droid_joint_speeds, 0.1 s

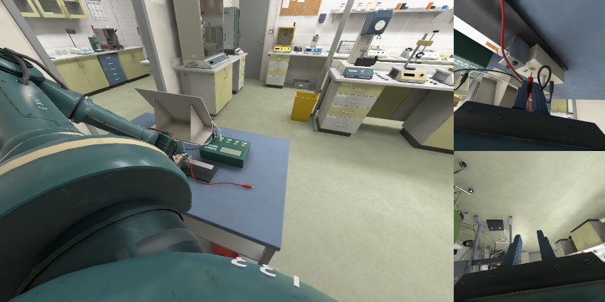R joints -24 116 28 120 -108 76 -90, 464 -415 289, 46 -41 -78, 67 75 0, 32. L joints 30 113 -75 127 22 -53 121, 276 594 101, 35 60 -71, -86 50 0, 10. Torso joints 449. Base. Head 46 40. Camera 88 61 537, 53 55 -64, 72 -69 0

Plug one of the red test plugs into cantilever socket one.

[0.00, 0.00, 0.00, 0.00, 0.00, 0.00, 0.00, 0.71, 0.00, -0.04, -0.02, -0.04, -0.03, 0.00, 0.02, 1.00, 0.000, 0.000, 0.000, 0.00, 0.00, 0.00]
